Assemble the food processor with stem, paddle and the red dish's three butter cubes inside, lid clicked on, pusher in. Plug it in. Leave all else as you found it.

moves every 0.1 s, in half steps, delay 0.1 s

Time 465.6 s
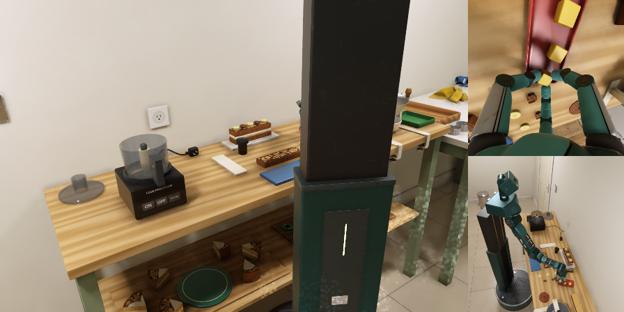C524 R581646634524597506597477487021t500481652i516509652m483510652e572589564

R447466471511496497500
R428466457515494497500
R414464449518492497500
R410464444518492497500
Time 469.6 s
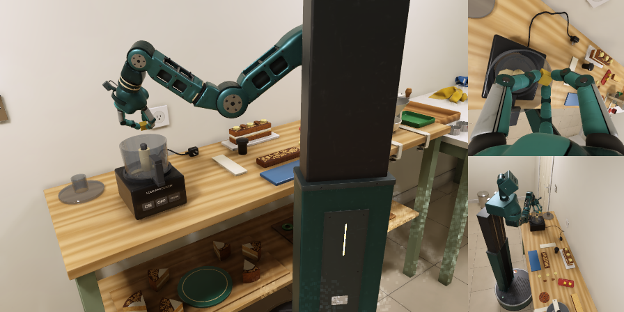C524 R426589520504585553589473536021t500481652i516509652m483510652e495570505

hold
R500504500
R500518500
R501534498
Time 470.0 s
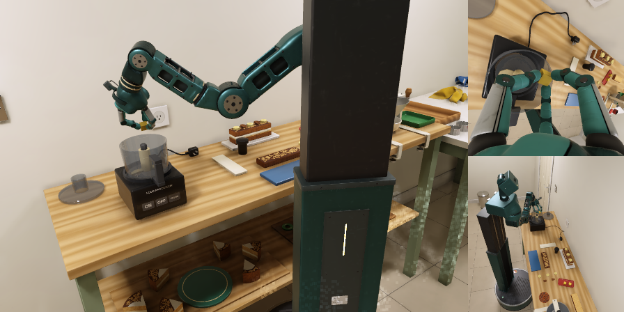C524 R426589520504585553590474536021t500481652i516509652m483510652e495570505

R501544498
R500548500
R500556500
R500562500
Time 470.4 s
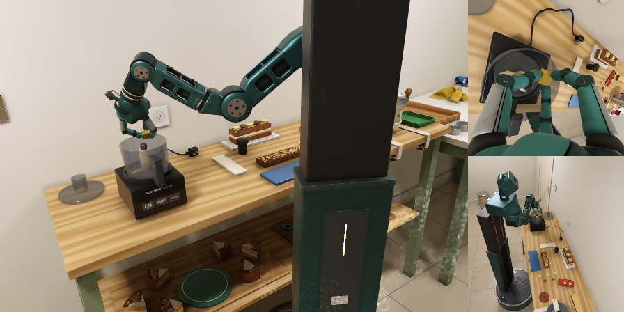C524 R426599520504585553590473536021t500481652i516509652m483510652e499574506

R500564500
R502562501499500502500
R502552501
R500540500
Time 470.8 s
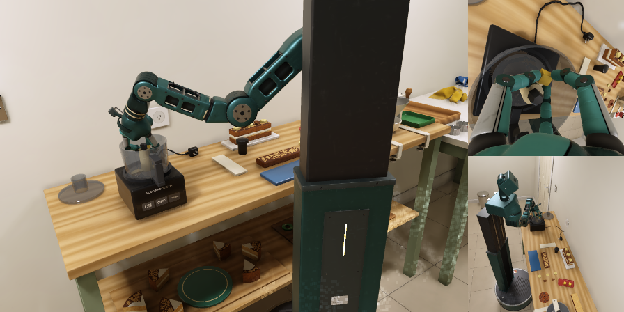C524 R426611520504585553590474536021t500481652i516509652m483510652e502578506

R500530500500500500500
R501524498i488495495m510495496
R500512500i488495495m510495496
R500504500t500508497i488495495m511495496
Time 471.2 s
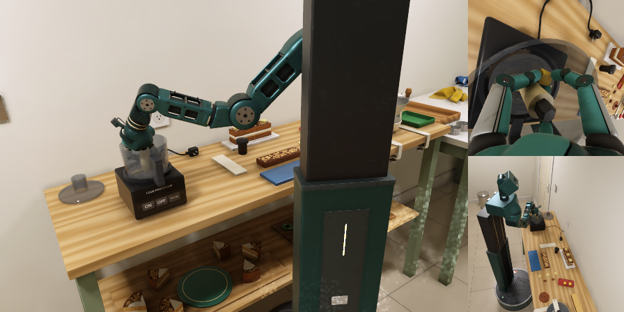C524 R426618520504585553590474535021t500481652i516509652m483510652e503579506

Ri489495494
Ri488495494
Rt500506497i491496496m508496496
R501498498t500502499i497499499m503499499
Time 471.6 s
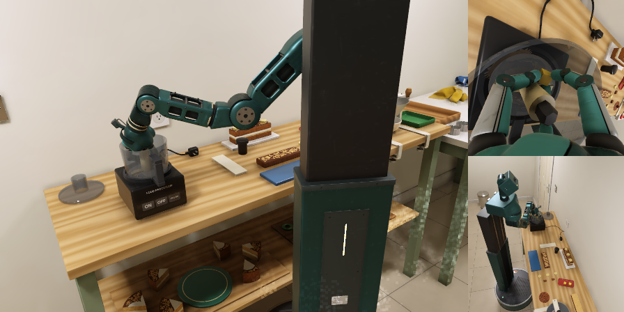C524 R426619520504585552590474536021t500482652i516509652m483510653e503579507

Rt500499500i501500500m499500500
R500496500t500499500i501501500m499501500
R500494500t500498500i501501500m499501500
R500486500t500498500i502501500m498501500
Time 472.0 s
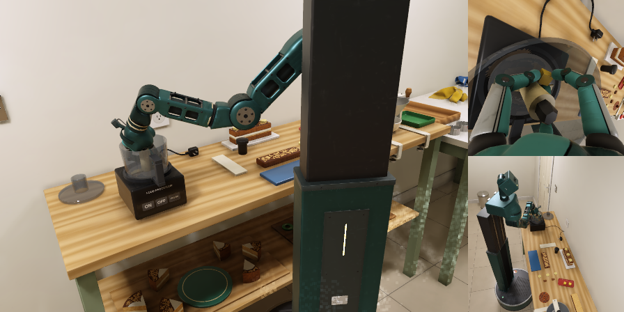C524 R426618520504585552590474536025t500480652i518510653m481511653e503579506

R500476500t500498500
R500456500
R500436500
R500416500i501501500
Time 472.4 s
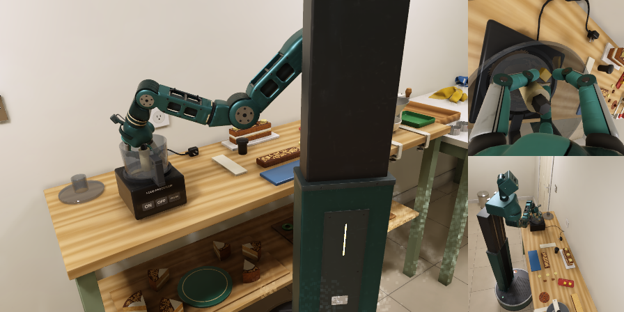C524 R426611520504585552590474536029t500478652i519511653m480512653e501577506

R501408503t500499500
R503416506
R507432516500502504500
R521454540500504512500
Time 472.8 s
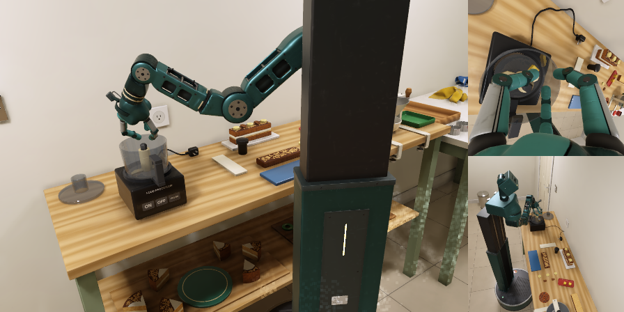C524 R426594521503585552590475536030t500477652i520512653m480512653e497573506

R537474568502504517500t500497500i502501499m498501499
R550488588503506518500i502501499
R557496596504506516500i502501500
R560504596505508515500
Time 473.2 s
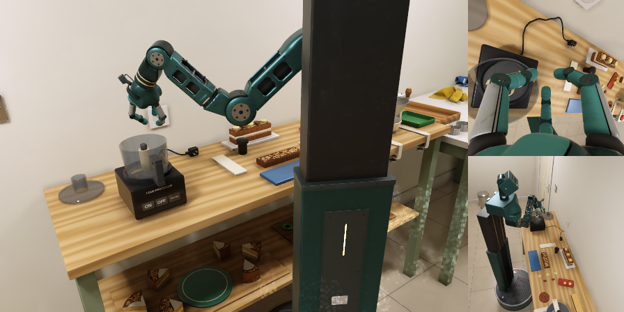C524 R432589533495585553593484533033t500475652i521512652m479512652e502579512

R561508594506508513500
R564512589507506509500
R568514589506506506500
R569514587503508502500
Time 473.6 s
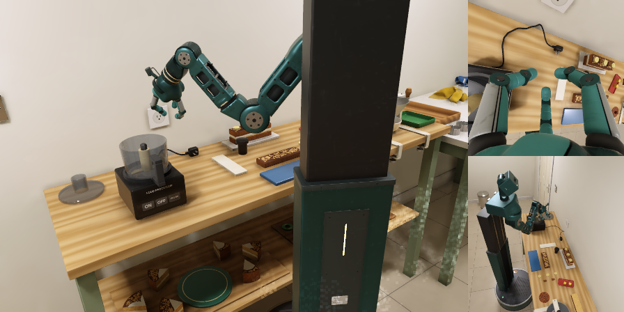C524 R445590553490582556596492529035t500474652i522513652m478513652e513588521

R570516586503508499500
R572518582502508497500
R576520580501508494500
R578520576500508493500
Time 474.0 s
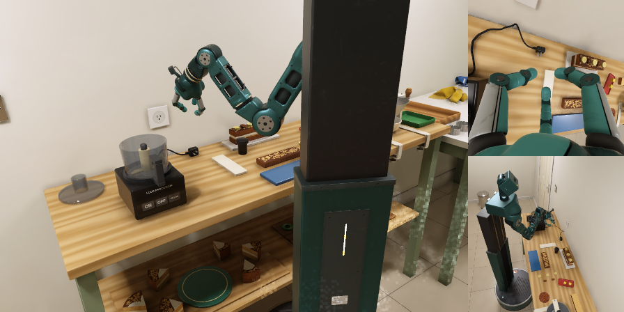C524 R459593571492581558597493523035t500474652i522513652m478513652e524594528

R572520570498506492500
R546512544499504495500
R519506516
hold
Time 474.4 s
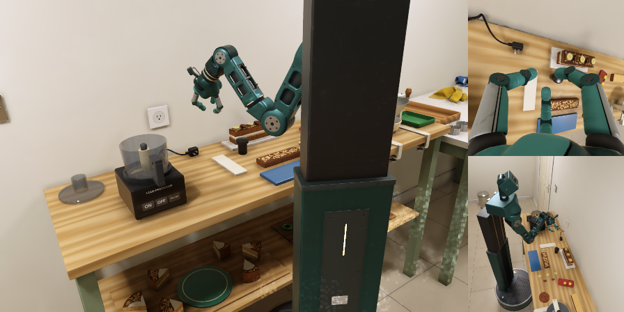C524 R474597585498582557597488519035t500474652i522513652m478513652e531596533

hold
R498498499
hold
R518504517499502497500
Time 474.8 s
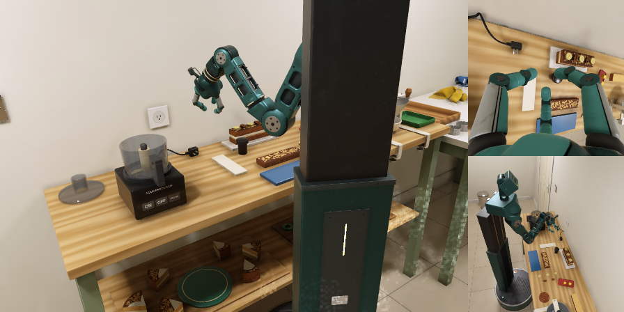C524 R473597585499582558597488519035t500474652i522513652m478513652e531596533

R550514546497506494500
R575522565495508492500
R586524571495508492500
R588526568495508492500
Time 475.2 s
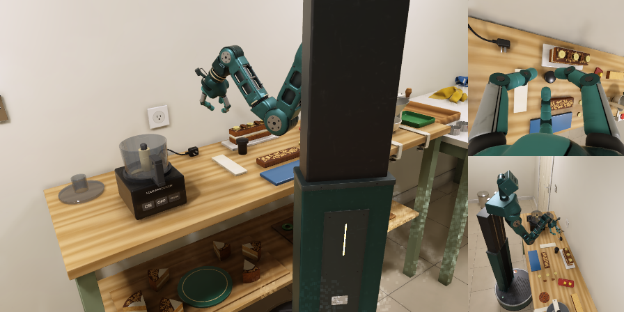C524 R484600595504583556598484516035t500474652i522513652m478513652e537597537

R590526564492508493500
R590526560492506493500
R591528558494506494500
R593528555494508494500
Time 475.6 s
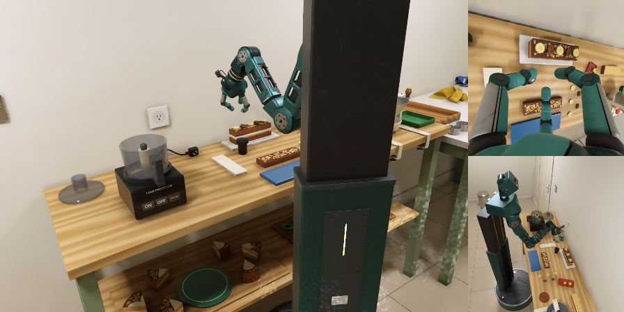C524 R501605606510585552597481512035t500474652i522513652m478513652e542597541

R594528553493508496500
R593528550495508497500
R596530550495508497500
R597530548492508498500
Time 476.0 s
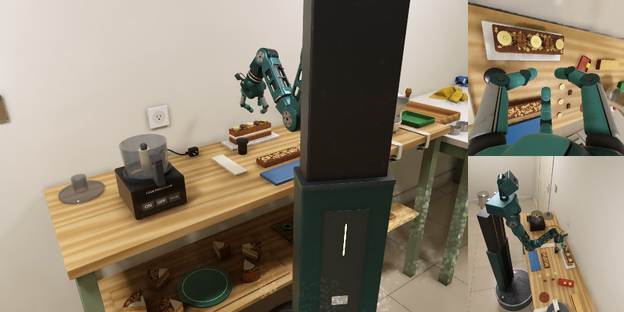C524 R520611618515587547597479508035t500474652i522513652m478513652e550598545

R596530545494508499500
R598530542494506499500
R600530538496506500500
R601530537496508500500
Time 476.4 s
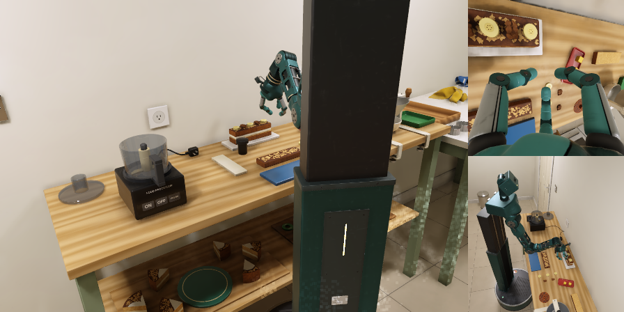C524 R540618627518589542597478504035t500474652i522513652m478513652e557597549

R601532534496508500500
R602532532496506500500
R601532529497506501500
R590532525497506501500
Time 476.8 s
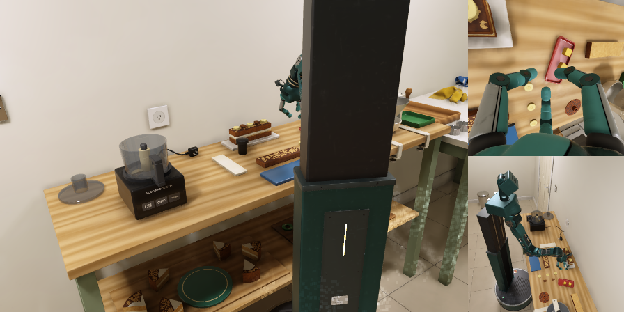C524 R562624635520590538598479500035t500474652i522513652m478513652e565595553

R574532520499504502500
R551532516
R525530512500502500500
R506522510
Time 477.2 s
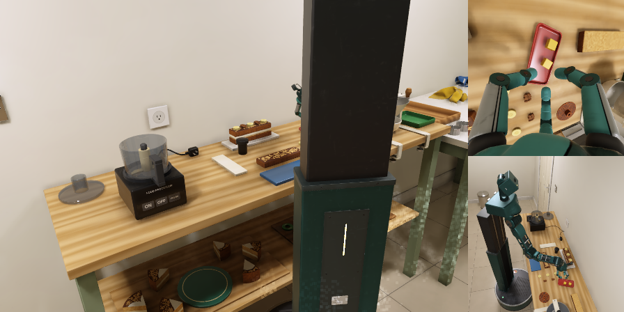C524 R578632640520591536598480497035t500474652i522513652m478513652e571593556

R500512504
hold
hold
hold
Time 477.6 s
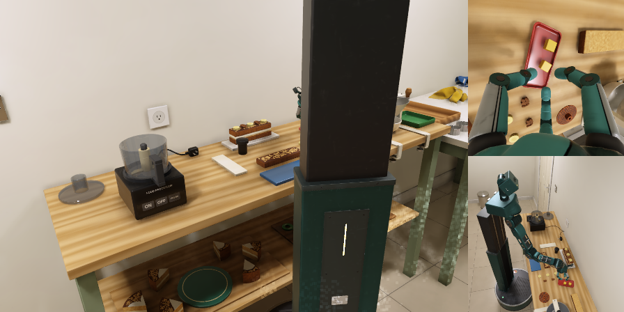C524 R578634641520591536598480497035t500474652i522513652m478513652e571593557

R504514505495500501500
R509528512491500504500
R512534519490500506500
R510536518491498507500
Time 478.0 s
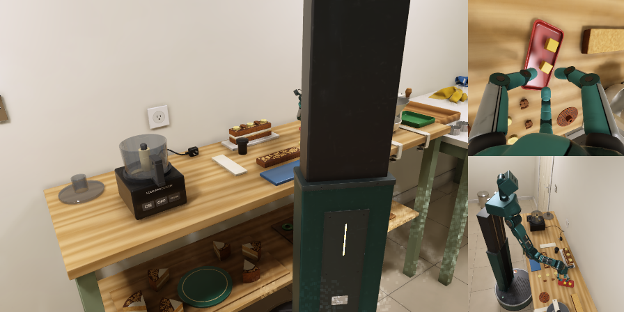C524 R580638642519593532598481498035t500474652i522513652m478513652e572592559

R509534517492498505500
R507532511
R505528508
R504524505
